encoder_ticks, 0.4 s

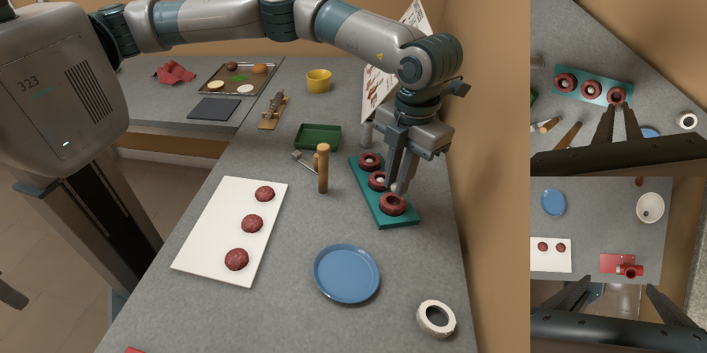R joints -14 128 22 115 -54 79 -147, 462 -408 1182, 0 0 -100, 0 -100 0, 128. L joints 93 15 -99 52 -82 85 -92, 785 144 960, 0 0 -100, 79 -62 0, 20. Torso joints 712. Base. Camera 760 -346 1420, -37 64 -67, 91 40 -12
1894,3505,2300,3354,1431,2948,380,128,3106,2219,922,2640,1110,3018,1006,20,712,0,0,2048

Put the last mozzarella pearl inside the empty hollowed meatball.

1894,3505,2300,3354,1431,2948,380,128,3093,2229,917,2641,1101,3002,1001,17,712,0,0,2048
